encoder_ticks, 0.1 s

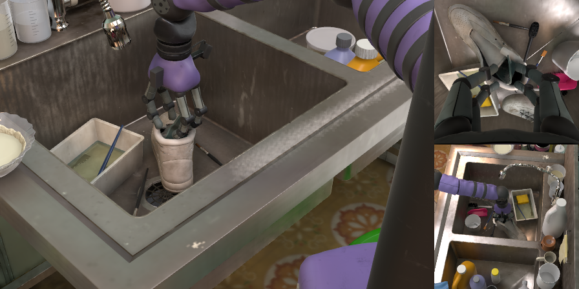R joints -11 79 50 58 -56 62 -173, 611 350 133, 1 4 -100, -65 -76 -4, 28, tips 18 -22 147, 18 22 147, -18 22 147, -18 -22 147. Torso joints 441. Camera -308 277 796, 79 -1 -61, 0 -100 0
1922,2941,2617,2710,1414,2755,84,28,18,-22,147,18,22,147,-18,22,147,-18,-22,147,441

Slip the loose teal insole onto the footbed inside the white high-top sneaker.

1917,2941,2613,2702,1419,2763,103,26,18,-22,147,18,21,146,-18,22,147,-18,-22,147,441
